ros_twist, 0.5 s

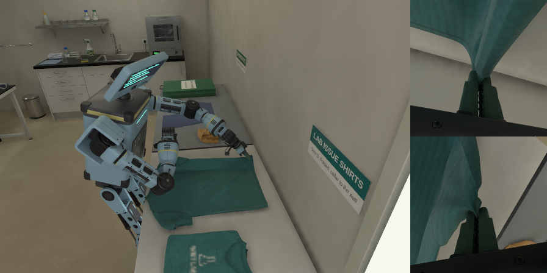R 227 123 149, -11 43 -90, -71 60 37, 3. L 716 201 75, 64 5 -76, -17 98 -8, 4. Base. Camera 601 -1210 1042, -10 86 -50, 99 10 -3

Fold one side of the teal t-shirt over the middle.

right_twist: {linear: {x: 0.013, y: -0.061, z: 0.018}, angular: {x: -0.20, y: 0.26, z: -0.57}}
right_gripper: {position: 0.003}
left_twist: {linear: {x: 0.006, y: -0.025, z: 0.003}, angular: {x: -0.02, y: -0.01, z: -0.01}}
left_gripper: {position: 0.006}
cmd_vel: {linear: {x: 0.000, y: 0.000}, angular: {z: 0.000}}
